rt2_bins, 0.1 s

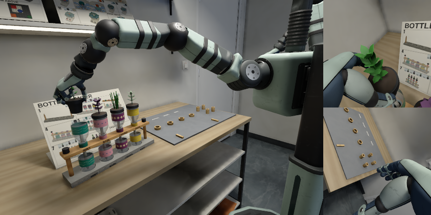R 389 -235 1133, 1 0 -100, 64 76 1, 81, tips 13 -10 103, 18 89 104, 3 90 105, -11 90 102. L 170 828 1099, 45 0 -90, 0 -100 0, 53, tips 12 -8 104, 20 -73 105, 5 -73 105, -8 -36 47. Base. Camera -463 679 1218, 93 -24 -28, -27 -96 -5

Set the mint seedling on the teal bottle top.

0 128 128 128 128 128 128 0 128 128 128 128 128 128 128 128 128 128 128 128 127 128 119 128 127 130 134 128 128 128 128 128 128 128 128 128 128 128 128 128 128 128
